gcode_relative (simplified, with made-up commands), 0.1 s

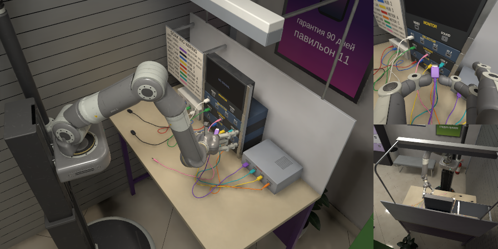R 651 -13 238, 66 64 -40, 72 -68 11, 12, tips 0 -20 158, 30 95 177, 0 15 161, -30 98 176. Camera 146 -994 1338, 25 68 -69, 94 -35 0

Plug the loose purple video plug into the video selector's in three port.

G91 G1 X3.6 Y3.5 Z3.1 A-0.6 B1.0 C-3.8 S0.0
